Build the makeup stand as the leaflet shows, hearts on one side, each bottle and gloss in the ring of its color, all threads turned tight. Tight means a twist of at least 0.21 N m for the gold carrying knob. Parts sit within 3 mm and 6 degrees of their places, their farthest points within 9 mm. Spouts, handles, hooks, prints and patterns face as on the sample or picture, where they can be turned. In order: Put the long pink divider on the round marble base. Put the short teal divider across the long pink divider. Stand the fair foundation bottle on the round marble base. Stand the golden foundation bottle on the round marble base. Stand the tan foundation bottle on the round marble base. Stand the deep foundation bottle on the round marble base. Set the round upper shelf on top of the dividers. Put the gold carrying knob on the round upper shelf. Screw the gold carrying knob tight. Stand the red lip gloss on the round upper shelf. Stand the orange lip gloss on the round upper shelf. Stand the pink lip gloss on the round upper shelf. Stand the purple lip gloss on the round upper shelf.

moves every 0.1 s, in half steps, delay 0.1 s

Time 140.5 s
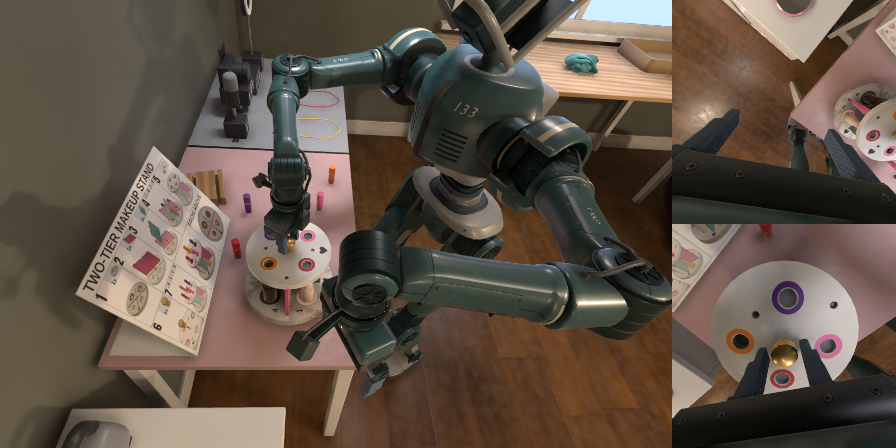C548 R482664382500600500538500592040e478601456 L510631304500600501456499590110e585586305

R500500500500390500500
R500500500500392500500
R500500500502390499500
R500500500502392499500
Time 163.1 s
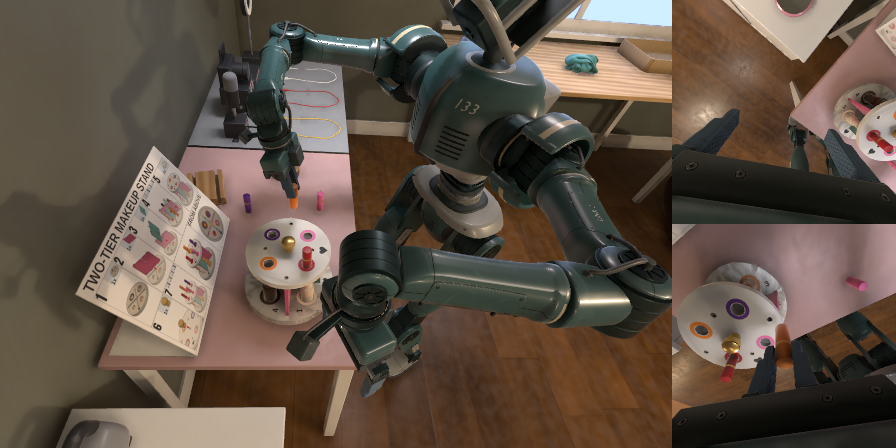C548 R482645404525597493525500597020e474594482 L510631304500600501456499590110e585584305

R468464405
R468472405
R468498412
R473524421
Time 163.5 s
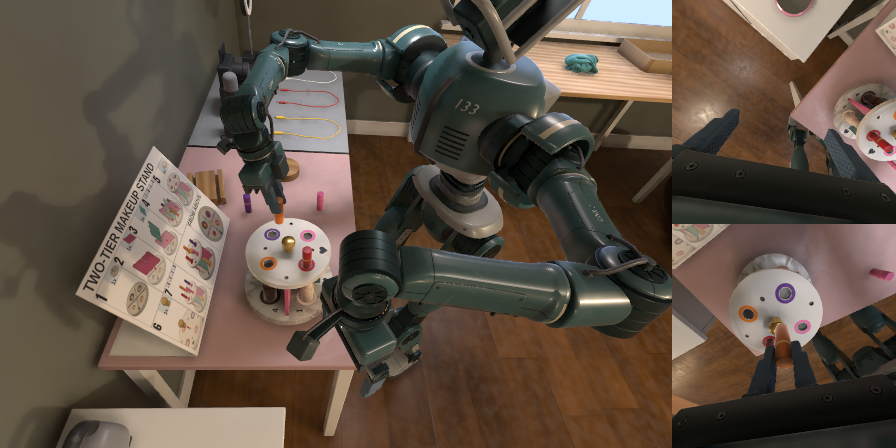C548 R476638384526596493525500597020e477591460 L510631304500600501456499590110e585584305

R481556447
R488574469
R492566489
R498546497
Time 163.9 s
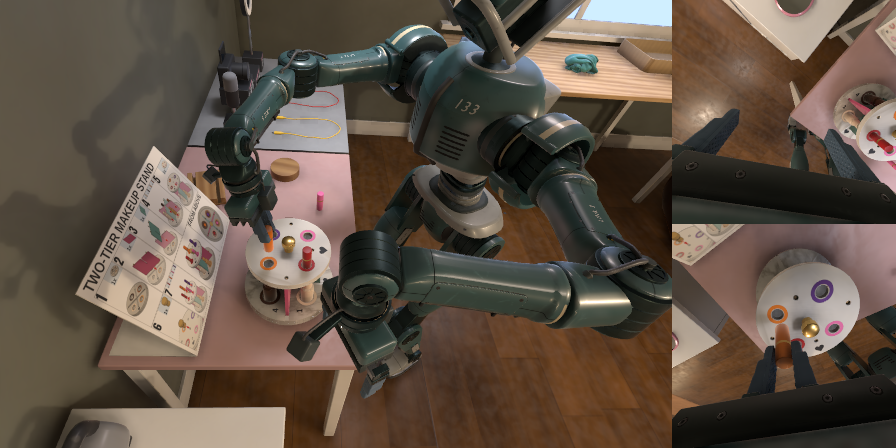C548 R472647371526596493525500597020e483596446 L510631304500600501456499590110e585584305

R498522501
R498508501
hold
hold
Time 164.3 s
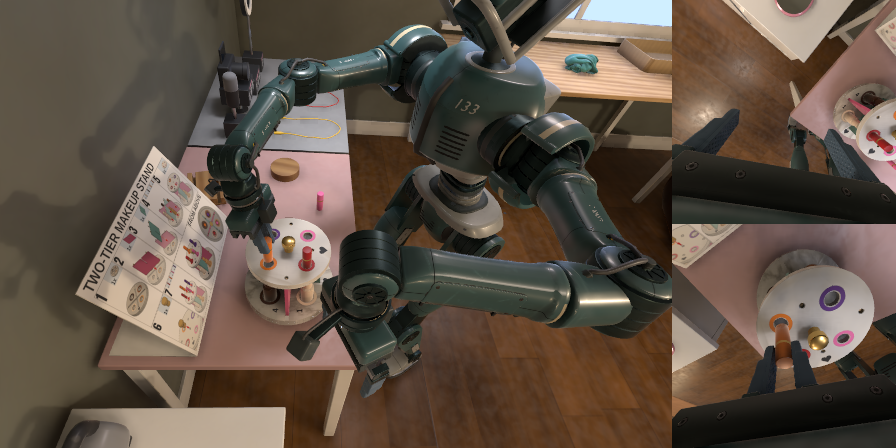C548 R472653371525596493525501597020e483599445 L510631304500600501456499590110e585584305

R502510499
R502522496
R500526497
R500522500
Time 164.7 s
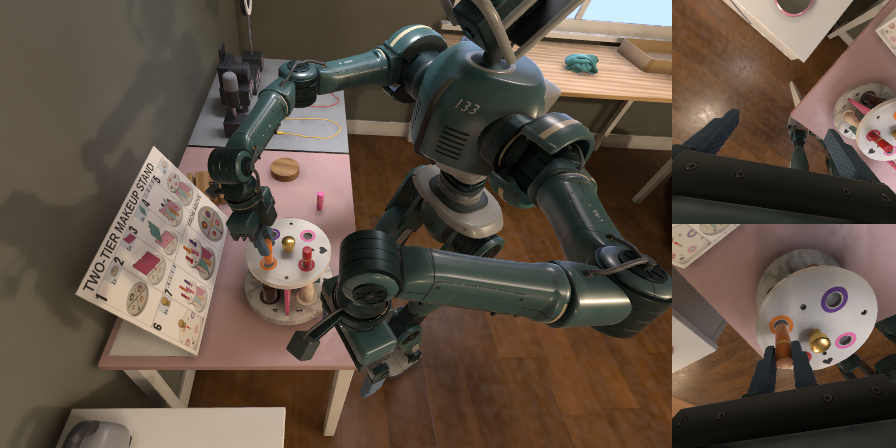C548 R472655371525596493525501597020e484600445 L510631304500600501456499590110e585584305

R500520500
R500518500
R500510500
hold
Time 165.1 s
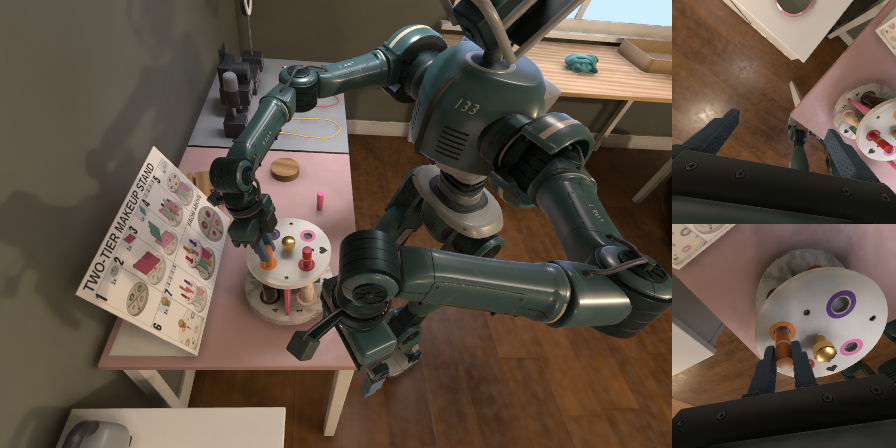C548 R472660370525596493525501597020e484602444 L510631304500600501456499590110e585584305

hold
R500500500
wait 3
R500500500500500500510
hold
hold
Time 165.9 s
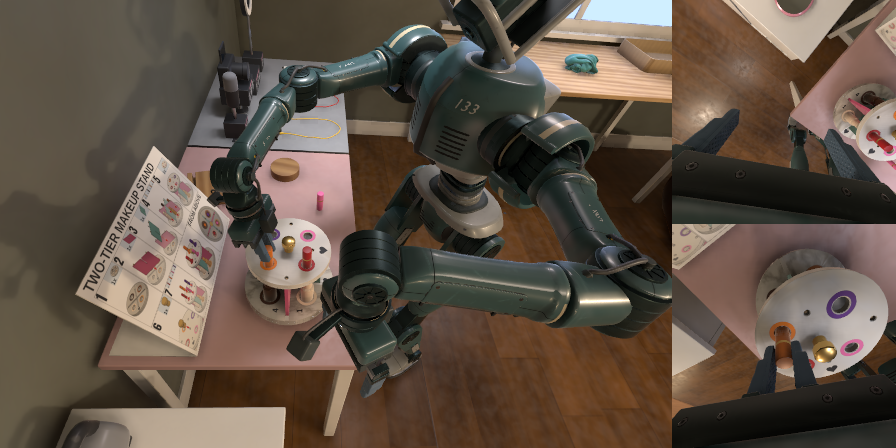C548 R472660370525596493525501597020e484602444 L510631304500600501456499590110e585584305

hold
R500494500
R500478500
R501456504
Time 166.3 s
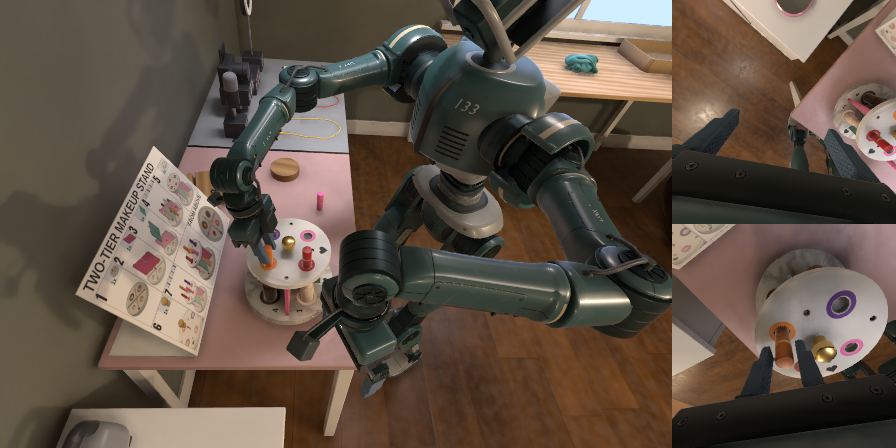C548 R472659371525596493525500597030e484602444 L510631304500600501456499590110e585584305

R504438512501496502500
R511440532502492503510
R522462561501488504500
R528494586501482504500
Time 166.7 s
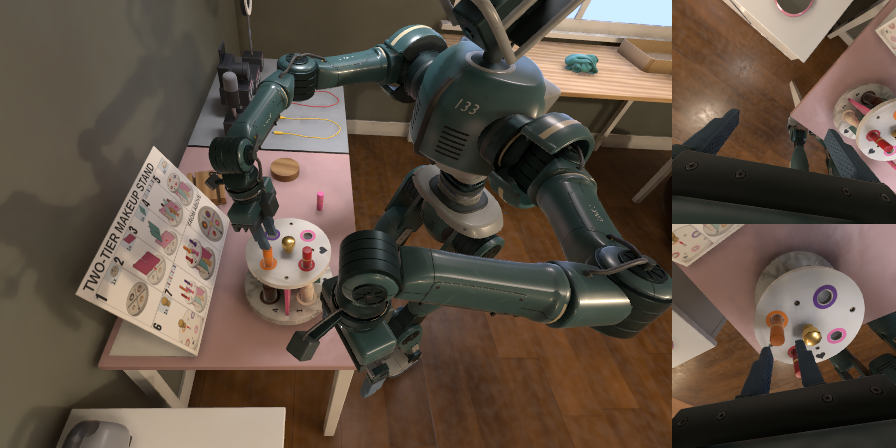C548 R472650372524597494523500597030e482596448 L510631304500600501456499590110e585584305

R533518597502478506500
R535534600502474506500
R535542600500472507500
R535544600501470509500
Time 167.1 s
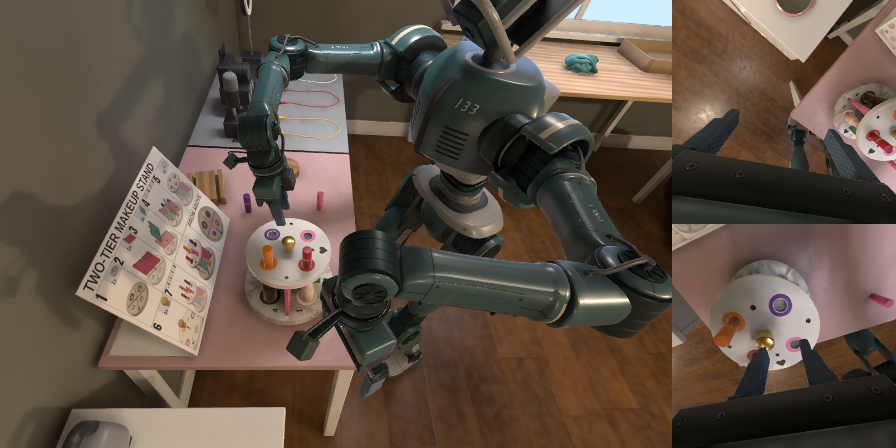C548 R479650393519598498508501600040e475595469 L510631304500600501456499590110e585584305

R535544600500468510500
R536542597500466510500
R535542596499468508500
R533542597499468508500
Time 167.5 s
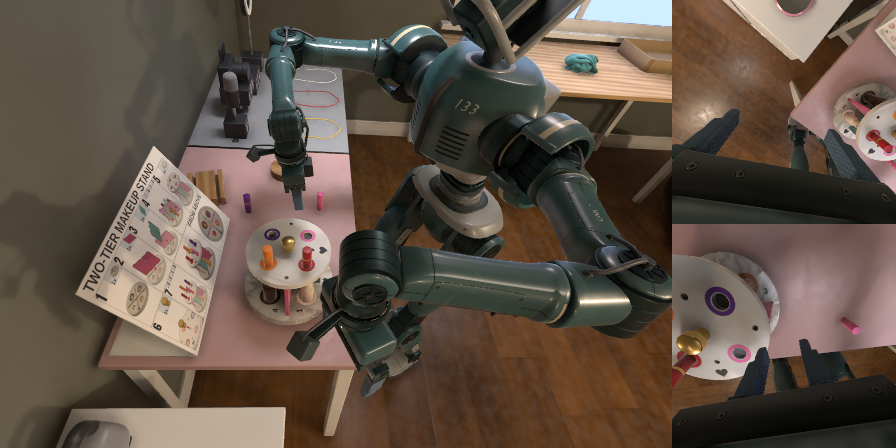C548 R487659414512599501485501599040e474598488 L510631304500600501456499590110e585584305

R533540597499470508500
R535540596499472508500
R535544593497476507500
R534548591496478505500
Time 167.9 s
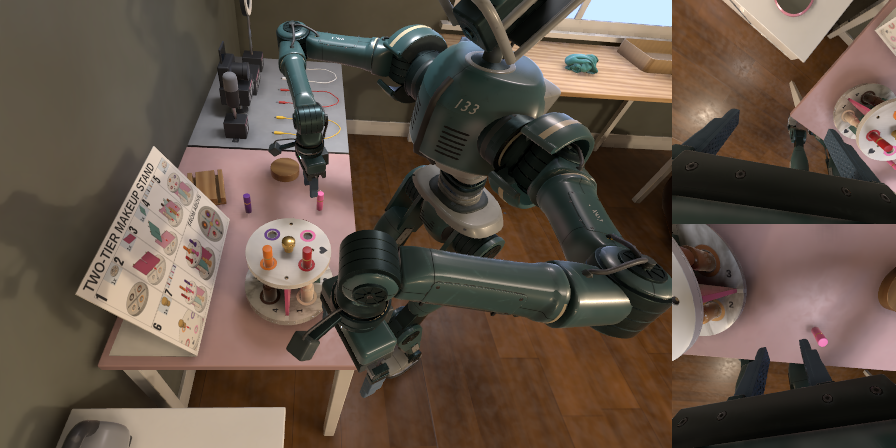C548 R493667432505600501466501594040e478601507 L510631304500600501456499590110e585584305

R530550579498482504500
R523550562500486503500e530510552
R513546535
R505534514
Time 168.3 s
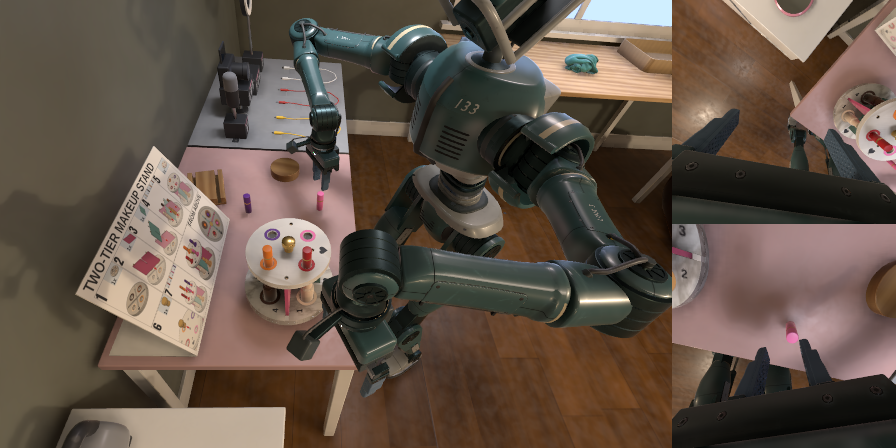C548 R500679452501600500451501587040e485605523 L510631304500600501456499590110e585585305

R501516502500500500500
hold
hold
R497516502
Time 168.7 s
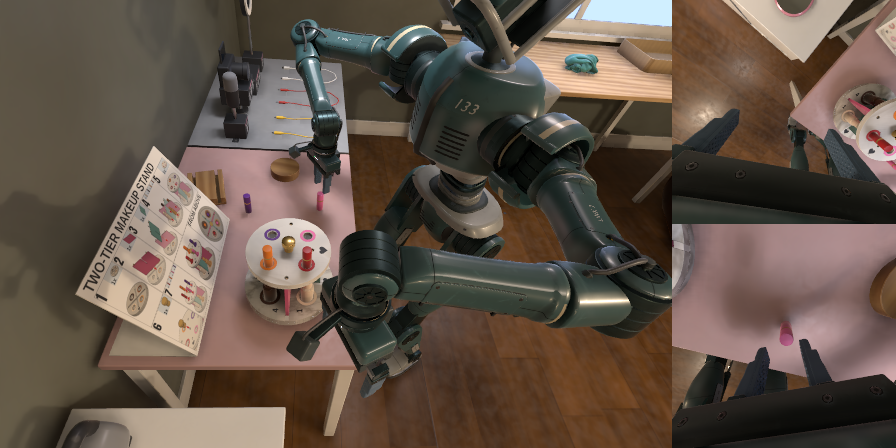C548 R500684454500600499450501587040e486606524 L510631304500600501456499590110e585585305

R495532504
R498544504
R500544500
R500540500
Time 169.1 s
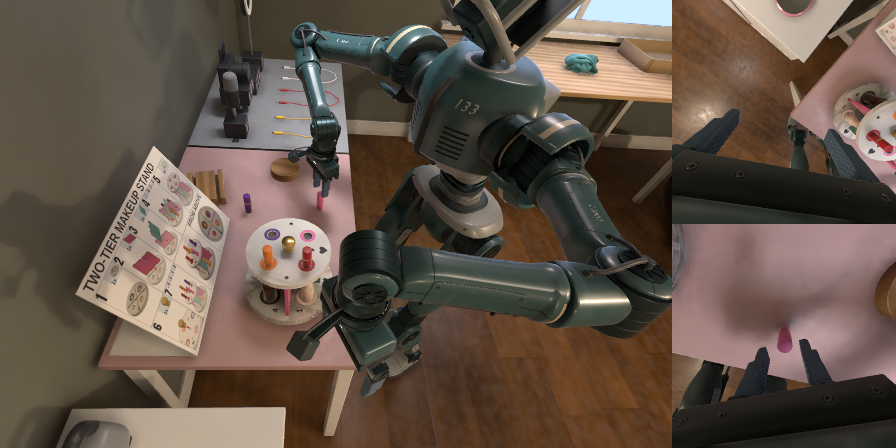C548 R500689454500600500450500587040e486608523 L510631304500600501456499590110e585585305

R500530500
R500518500
hold
hold
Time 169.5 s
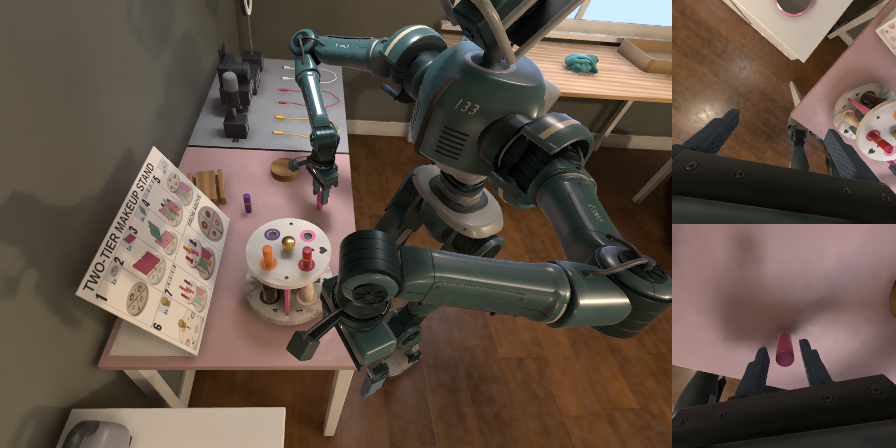C548 R500696454500600500450500587040e486612521 L510631304500600501456499590110e585585305

R500498500500500500474
hold
hold
hold
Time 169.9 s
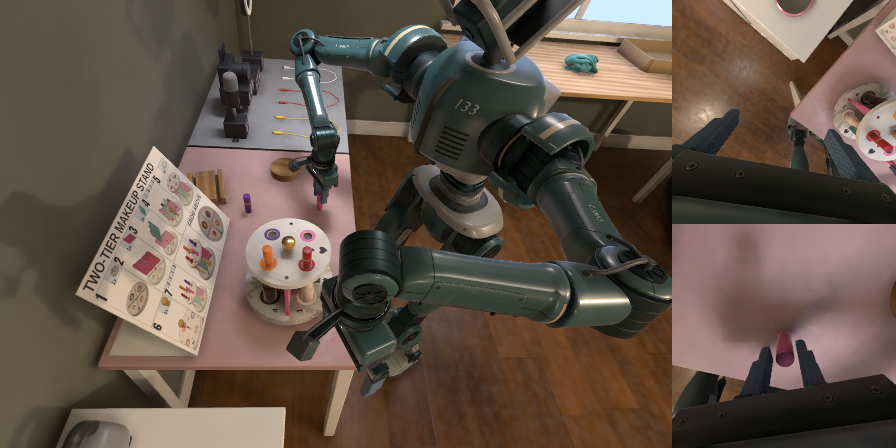C548 R500696454500600500450500587026e486612521 L510631304500600501456499590110e585585305

hold
hold
R500500500500500500493
R500500500500500500504
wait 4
R500482500
R500460500
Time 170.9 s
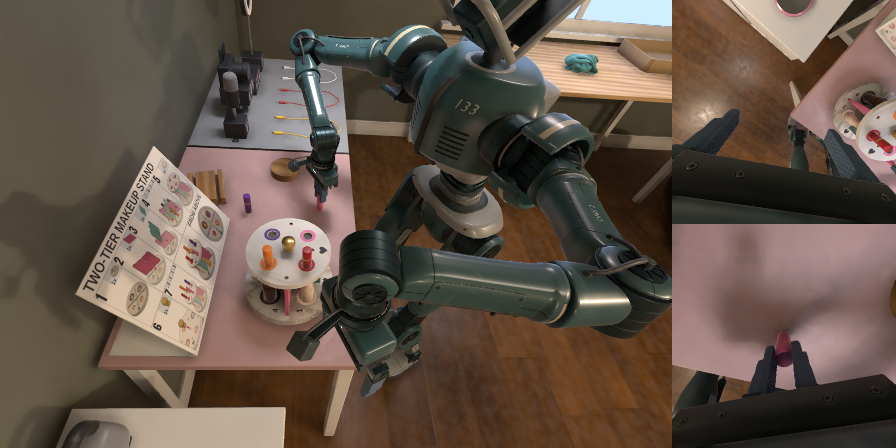C548 R500696454500600500450500587020e486612521 L510631304500600501456499590110e585585305

R499432496
R497412492e500460507
R496402478e490452493
R495404462
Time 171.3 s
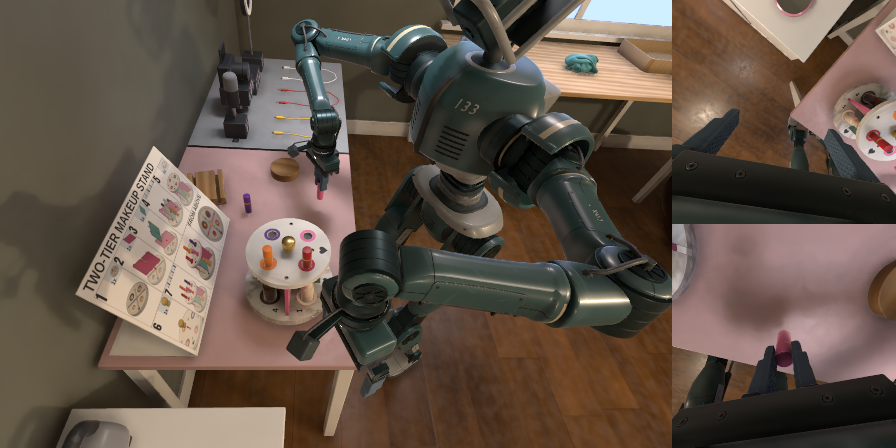C548 R500680453500600499450501587020e486606524 L510631304500600501456499590110e585584305

R493414443
R490428428
R488444415
R488456408
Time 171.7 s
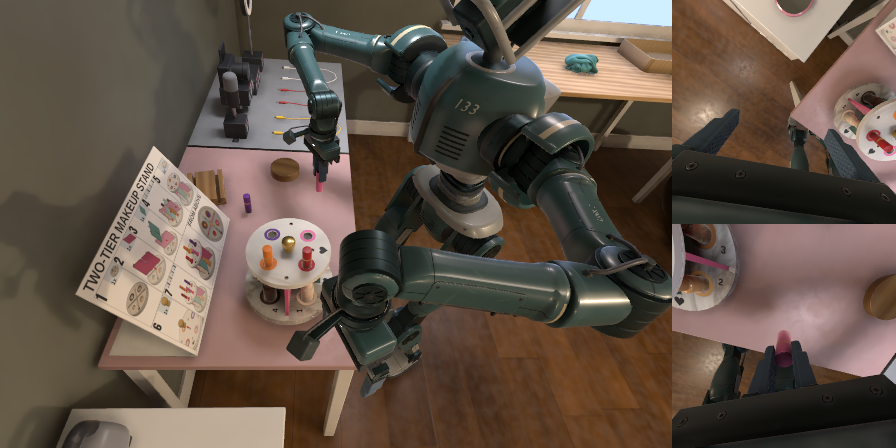C548 R498663440500600500450500587020e480598514 L510631304500600501456499590110e585585305

R487464403
R487466401500500503500
R489468399e487478401
R489470399e496476402
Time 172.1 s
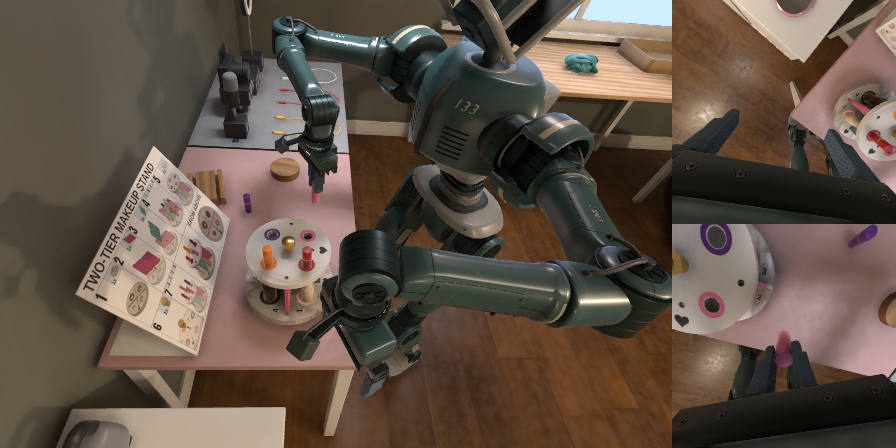C548 R496655419500600500450500587020e475594493 L510631304500600501456499590110e585584305

R486472399
R487478403
R490490421
R495506442
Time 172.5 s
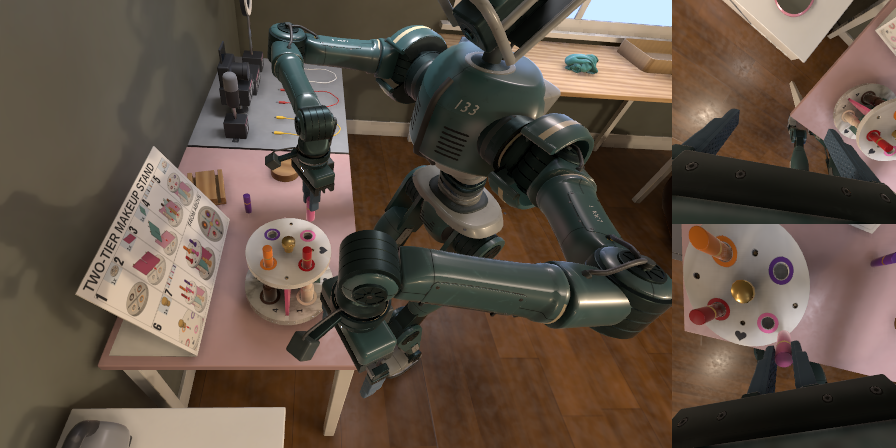C548 R493649398500600500450500587020e475591472 L510631304500600501456499590110e585585305

R495520466
R497526490
R498518501
hold
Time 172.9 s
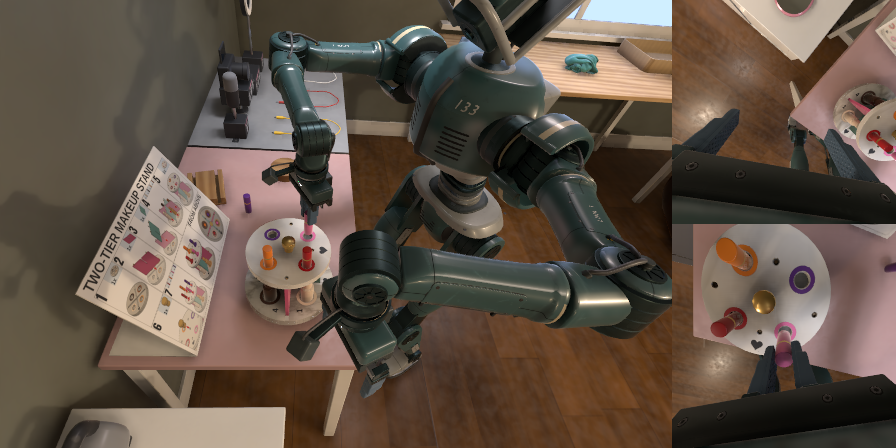C548 R493652392500600500450500587020e476593465 L510631304500600501456499590110e585585305

R500500500
hold
R500502500
R500516500
R501530502
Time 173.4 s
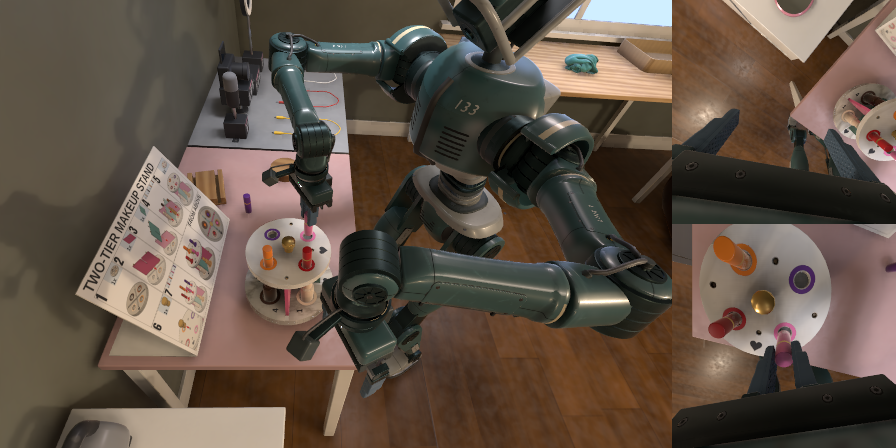C548 R493653392500600500450500587020e476593465 L510631304500600501456499590110e585585305

R501534502
R500526500
R500516500
hold
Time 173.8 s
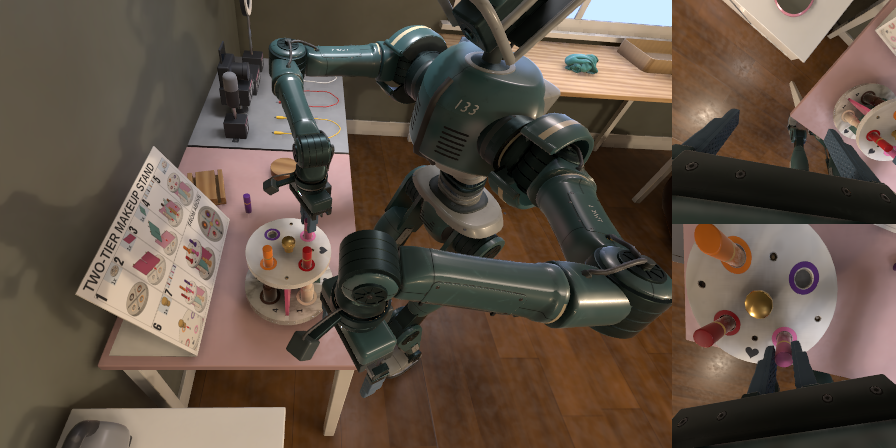C548 R493659392500600500450500587020e476596465 L510631304500600501456499590110e585585305

hold
hold
R500500500
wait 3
R500500500500500500510
hold
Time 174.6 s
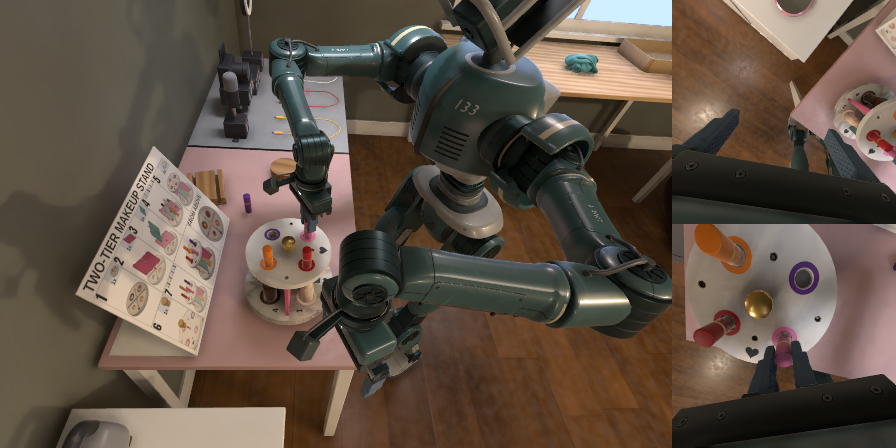C548 R493659392500600500450500587020e476596465 L510631304500600501456499590110e585585305

hold
hold
R500494500
R500478500
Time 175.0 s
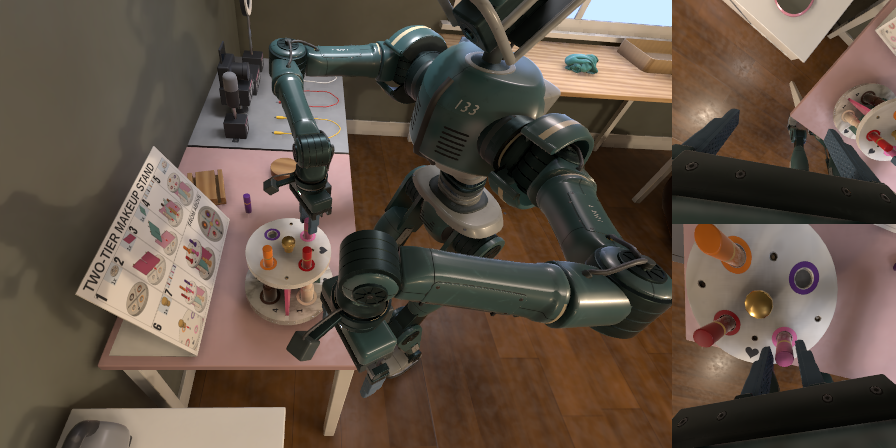C548 R493659392500600500450500587030e476596465 L510631304500600501456499590110e585585305

R497460502500502500500
R491442509500504500500
R479442522500510500510
R463466544500514500500
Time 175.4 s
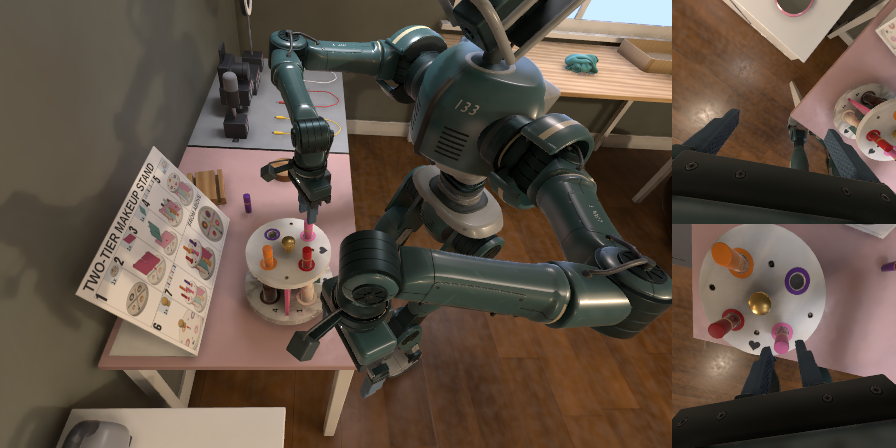C548 R492652393500600500451500587030e476592466 L510631304500600501456499590110e585585305

R445496564500520500500
R438524574502526499500
R436540576502530499500
R436546576500532500500
